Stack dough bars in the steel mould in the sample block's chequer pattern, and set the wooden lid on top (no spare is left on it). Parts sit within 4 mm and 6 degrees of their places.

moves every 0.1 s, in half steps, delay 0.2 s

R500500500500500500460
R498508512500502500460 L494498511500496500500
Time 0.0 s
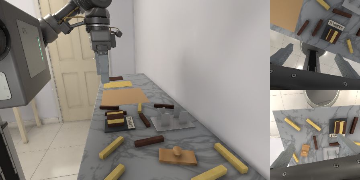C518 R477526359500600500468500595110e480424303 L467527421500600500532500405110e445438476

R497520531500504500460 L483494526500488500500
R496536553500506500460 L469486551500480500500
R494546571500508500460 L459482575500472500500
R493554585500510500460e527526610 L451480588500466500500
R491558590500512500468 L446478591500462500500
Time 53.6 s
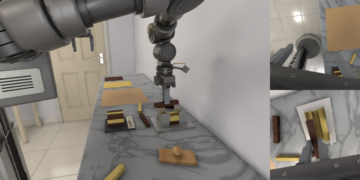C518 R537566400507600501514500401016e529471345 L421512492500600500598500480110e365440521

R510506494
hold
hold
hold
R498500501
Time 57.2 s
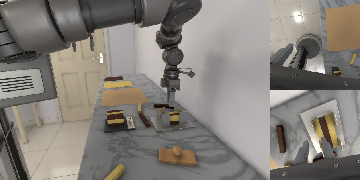C518 R541570410500600500501500400032e528477355 L421512492500600500598500480110e365440521

R505510597501526497500
R505516582501522497500
R504522559502516499500
R503526533500512500500
R502522516
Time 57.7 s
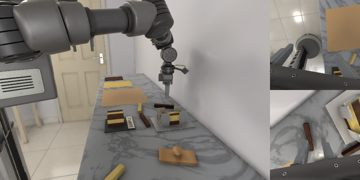C518 R543572434500600500478500402032e517484381 L421512493500600500598500480110e365440521

R501514504
R502506499
hold
hold
R500500500500502500500
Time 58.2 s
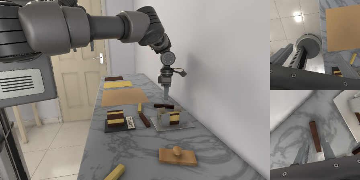C518 R543576439500600500473500404032e513489388 L421512493500600500598500480110e365440521

hold
R496512500500500500494
R484542502
R478562504
R482560503500500500497
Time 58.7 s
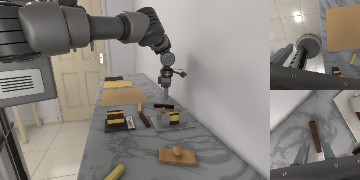C518 R543577439500600500473500404032e513489388 L421512493500600500598500480110e365440521

R494536502
R500516500
hold
hold
R500500500500500500494
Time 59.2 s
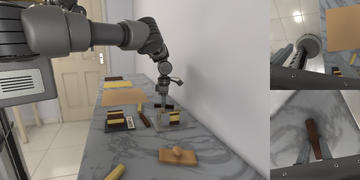C518 R540588440500600500473500404024e513496388 L421512493500600500598500480110e365440521

R500500500
R500500500500500500494
hold
hold
hold
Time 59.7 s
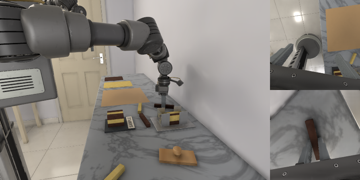C518 R540588440500600500473500404016e513497388 L421512493500600500598500480110e365440521

R499490498500500500494
R499468498e506470493
R500440494502494499500e513446480
R501418482501484497500e521430466
R501414461500476496500e531422442
R499428427500472496500
R499446401500470496500
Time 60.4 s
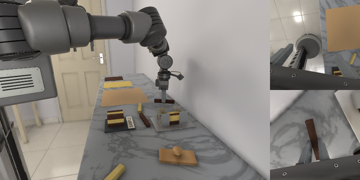C518 R540578439501600501477501403016e515488385 L421512493500600500598500480110e365439521

R501472385499468496500
R499492386499470496500
R499502397499472496500
R499504416499478496500
R500504440499484496500
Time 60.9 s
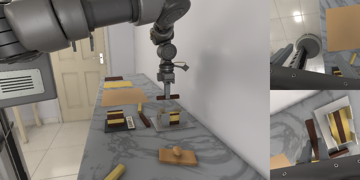C518 R540567416506600501502501400016e526474360 L421512492500600500598500480110e365440521

R499506460499490498500
R500508478e502496484
R499508492498498501500
hold
hold
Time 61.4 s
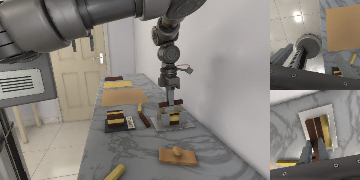C518 R540568402508600502515501401016e529473346 L421512493500600500598500480110e365440521

hold
hold
hold
hold
hold
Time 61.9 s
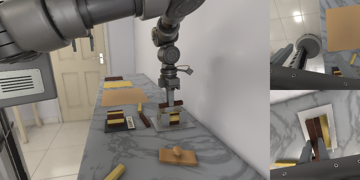C518 R540569402508600501515500401016e529473346 L421512493500600500598500480110e365440521

R502498499
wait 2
R500500500
hold
R500504500
R500510500
R497516499
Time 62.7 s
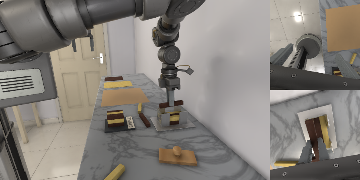C518 R540569402508600501515500401016e529473346 L421512493500600500598500480110e365440521

R497518499
R498520501501498502500
R499524503500498511500
R500528504498500516500
R500524504
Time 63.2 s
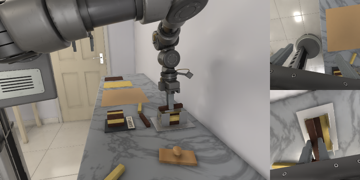C518 R540573402506600501516500401016e529475347 L421512493500600500598500480110e365440521

R500516504499500503510
R499508503500500500509
hold
hold
hold
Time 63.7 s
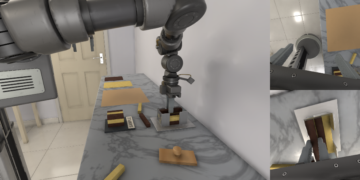C518 R540577403500600500516500401024e530479349 L421512493500600500598500480110e365440521

hold
hold
hold
R499484498500506500507
R497472499500512500500
R491468499500522500500
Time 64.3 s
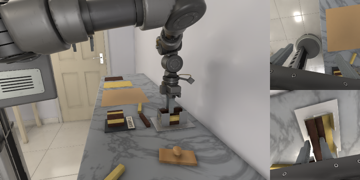C518 R540577403500600500515500401025e530480349 L421512493500600500598500480110e365440521

R482476499500530500500
R478482498500538500500
R473488498500542500500
R471492497500542500500
R468494496500540500500
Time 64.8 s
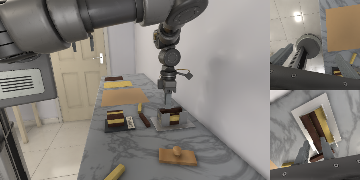C518 R536571403500600500492500400032e529477347 L421512493500600500598500480110e365440521

R467494498500540500500e500496496
R467496498500542500500
R467498498500542500500
R468500496498542501500
R469500497500540500500e499498503
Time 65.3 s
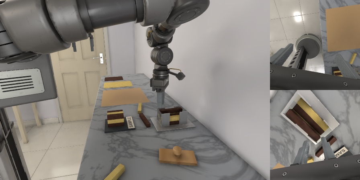C518 R528570402501600500457501410032e530477346 L421512493500600500598500480110e365440521

R467502498501540502500e496484506
R467502498501542502500e496486506
R466502496500542500500
R468504496500542500500
R469506497500542500500
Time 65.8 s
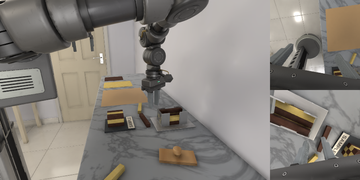C518 R521570401500600500429500430032e529476346 L421512493500600500598500480110e365440521

R471510499500542500500
R473514498500540500500
R477518496498536501500
R482518499501532502500
R491514499501524502500
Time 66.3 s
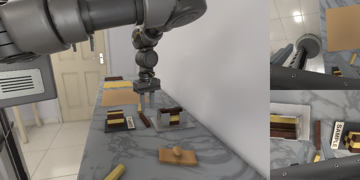C518 R513572401501600500409501459032e530478347 L421512493500600500598500480110e365440521

R496512500500516500500
R497510499500508500500
R498508501
R500504500
hold
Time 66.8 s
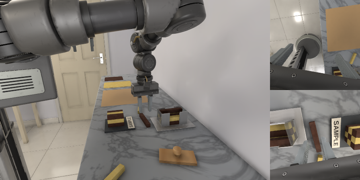C518 R511576400500600500404500474032e530482348 L421512493500600500598500480110e365440521

hold
R497532510500500500494
R496562521e496540534
R495566519
R499544509
R500522500
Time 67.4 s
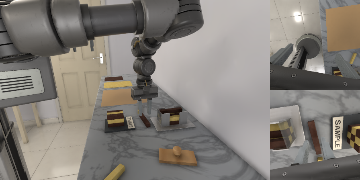C518 R511582402500600500404500474026e530487351 L421512492500600500598500480110e365440521

hold
R499500498
R500500500500500500494
hold
hold
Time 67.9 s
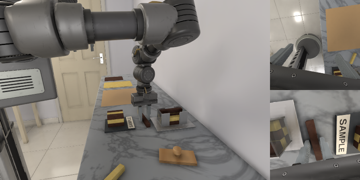C518 R511588403500600500404500474026e530491353 L421512492500600500598500480110e365440521

hold
R499498498500500500494
hold
R500500500500500500494
hold
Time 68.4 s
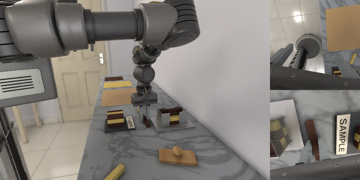C518 R511588403500600500404500474017e530491353 L421512493500600500598500480110e365440521

R500496500
R500476500500500500504
R500454500500498500500
R500444500499490498500
R502448499499478498500
R504456499499468498500
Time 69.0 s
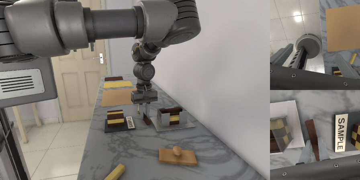C518 R511584403500600500404500473016e530488352 L421512493500600500598500480110e365440521

R509462496499464498500
R513466495499460498500
R519470494499460498500
R523474493499462498500e498472486
R527478491499462498500e499470481
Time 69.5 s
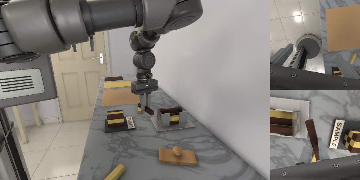C518 R513572403502600500416502446016e529478350 L421512493500600500598500480110e365440521

R530482490499460498500
R532486489499460498500
R534490488499462498500
R537492490499462498500
R537496490499462496500
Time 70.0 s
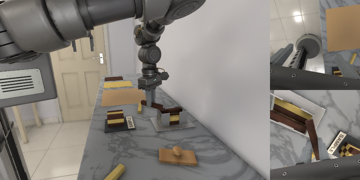C518 R519568401503600500436502424016e529473347 L421512493500600500598500480110e365440521

R535498490499460496500
R534500488499460496500
R534498488499460498500
R536498488499462498500
R536500488499462498500
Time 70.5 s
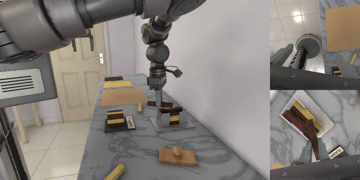C518 R528567398505600500464502407016e529472343 L421512493500600500598500480110e365440521

R536502488499460496500
R534502488499460496500e499492492
R530502490499466496500
R527502491497472499500
R519504494497478499500
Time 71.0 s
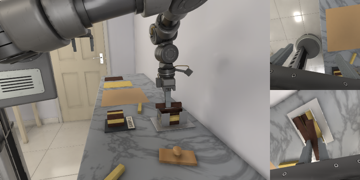C518 R537567395507600501497502400016e529471339 L421512493500600500598500480110e365440521

R514504497499484498500
R507506497499490498500
R503506497
hold
R500502500
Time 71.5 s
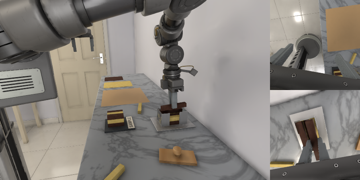C518 R541568394508600501515500401016e529471339 L421512493500600500598500480110e365440521

hold
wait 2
R500508500
R497516499
R497520499
R497518499501500502500
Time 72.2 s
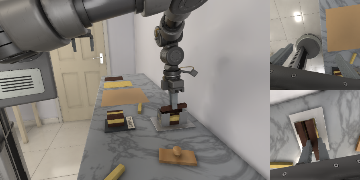C518 R541569394508600501515500401016e529472339 L421512493500600500598500480110e365440521

R499522498499500509500
R501528497498500516500
R500526496499500513500
R502518495500500506510
R500508496500500500509
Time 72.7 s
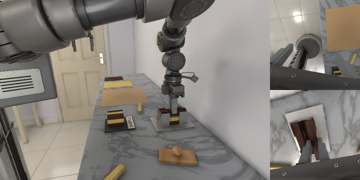C518 R541575393503600500515500401016e530476340 L421512493500600500598500480110e365440521

hold
hold
R500500500
hold
hold
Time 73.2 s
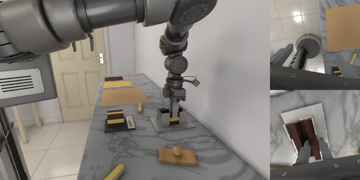C518 R541577393500600500515500401025e531478340 L421512493500600500598500480110e365440521

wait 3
R500476500500498500507
R497456503500494500500
R486456519500482500500
R471474535500470500500e490474530
R464488549498462501500e489482548
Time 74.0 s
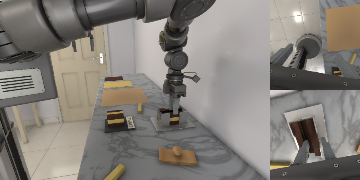C518 R541572393500600500518500402032e530475339 L421512493500600500598500480110e365440521

R461496554498458501500e489488552
R460498555501458502500e487494555
R459500553501458502500e486492551
R460500551500458500500
R459500553500456500500
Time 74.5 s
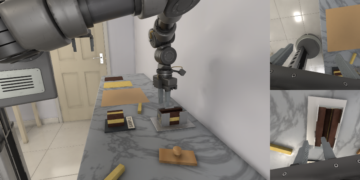C518 R532570405500600500549500413032e528471350 L421512493500600500598500480110e365440521

R460500555500456500500
R459500553500458500500
R461500552500458500500
R459500553502458499500
R461502552503458501500
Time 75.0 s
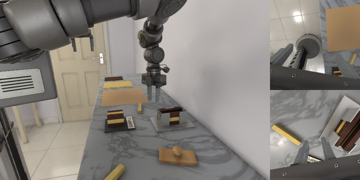C518 R522570418500600499577500436032e523470363 L421512493500600500598500480110e365440521

R459506553501458502500
R461508552500458500500
R461510552500458500500
R464512545500462500500
R471516535500468500500
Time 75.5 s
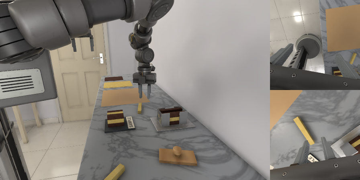C518 R512571431500600500595500468032e517470376 L421512493500600500598500480110e365440521

R482518525502476499500
R489518515502482499500
R496514506e494504511
R498510501
R500506500500500500500
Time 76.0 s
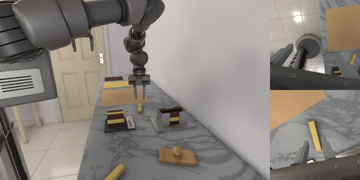C518 R507575439500600500600500490032e512473385 L421512493500600500598500480110e365440521

hold
hold
hold
R499526487500500500494
R497550477
R498556479
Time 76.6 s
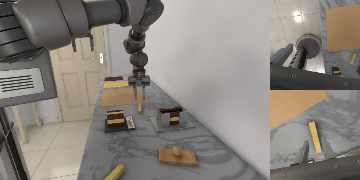C518 R507576439500600500600500491032e511473386 L421512493500600500598500480110e365440521

R501542491
R501522497
hold
hold
R500500500500500500494
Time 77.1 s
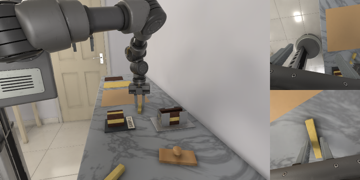C518 R507586435500600500600500491026e513480386 L421512493500600500598500480110e365440521

R500500500
hold
R500498500500500500494
R500498500500500500494
R500500500500500500494
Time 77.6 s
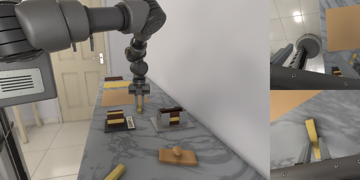C518 R507586436500600500600500491020e513480386 L421512493500600500598500480110e365440521

R500500500
R500500500500500500494
R500496500
R499476498
R499452498500504500500
R505440496500518500500
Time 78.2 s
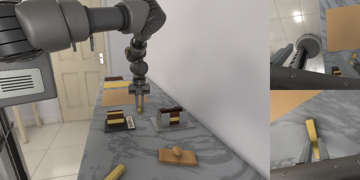C518 R507586436500600500600500491016e513480386 L421512493500600500598500480110e365440521

R507442491500530500500
R516446481501538497500
R524448473501542497500
R534458462501544497500
R539468456501542497500e518476454
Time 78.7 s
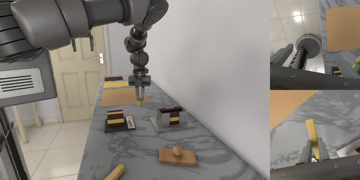C518 R508573434501600500597499474016e515472381 L421512493500600500598500480110e365440521

R542478453501542497500
R542484453501542497500
R545490452501542497500
R545494452501542497500
R545498450502542499500
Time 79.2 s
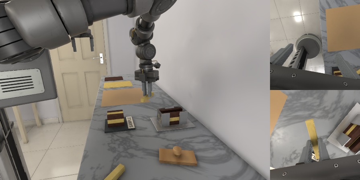C518 R517566424503600501581498441016e520467369 L421512493500600500598500480110e365440521

R545500450502544499500
R545500450501542497500
R545500450501542497500
R543500452503542497500
R543502452503542497500e513502452
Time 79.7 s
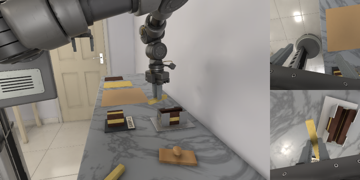C518 R528565412505600501554498416016e525468356 L421512493500600500598500480110e365440521

R539502456503538497500e510502460
R534502462502532499500e507502465
R526504472502524499500
R518504480502516499500
R508506488499510498500
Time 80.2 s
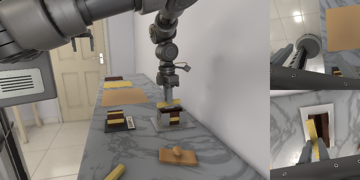C518 R538566401507600501524500403016e528469345 L421512493500600500598500480110e365440521

R504506494
R502504499500502500500
hold
hold
hold
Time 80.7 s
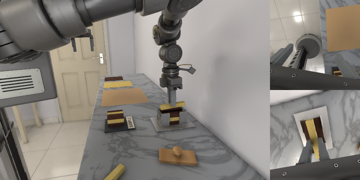C518 R541567398508600501515500401016e529470343 L421512493500600500598500480110e365440521

R497508499
R497516499
R497522499
R498520501
R498520501499500507500
R500520500499500513500
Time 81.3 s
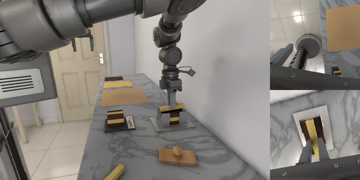C518 R540570398508600501515500401016e529472343 L421512493500600500598500480110e365440521

R502518499499500513500
R502514499
R500508500
hold
hold
